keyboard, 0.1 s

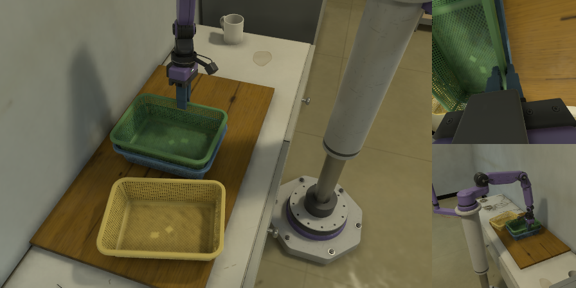R -100 703 787, -7 97 -21, 32 22 92, 13. Camera 833, -1 75 67, 100 1 0

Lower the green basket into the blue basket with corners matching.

> f6 x4
